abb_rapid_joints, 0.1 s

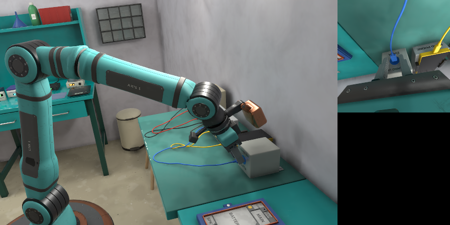R joints 28 9 100 16 49 -36, 750 -316 62, 43 0 -90, 1 100 0, 29. Camera 430 -987 529, 16 91 -38, 97 -22 -10
MoveAbsJ [28.1,8.8,99.9,15.6,49.4,-35.6], vmax, fine, tool0;
g_MoveTo 29.4;

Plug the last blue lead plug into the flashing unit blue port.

MoveAbsJ [28.6,4.9,100.6,14.9,52.5,-35.1], vmax, fine, tool0;
g_MoveTo 32.9;
